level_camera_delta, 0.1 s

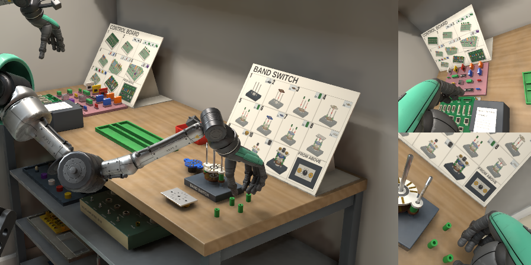R 109 619 1288, 0 100 0, 79 0 61, 21, tips 15 29 124, 21 65 125, 4 65 126, -13 65 122, -28 67 109. L -479 397 1845, 0 100 0, -32 0 -95, 96, tips 15 12 123, 21 -106 124, 4 -106 125, -13 -107 122, -28 -104 102. Base. Camera 1525, 0 34 94, 100 -1 0

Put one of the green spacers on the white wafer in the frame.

R500514502500500500501t500500500i500500500m500500500r500500500l500500500 L500500500 B500500500
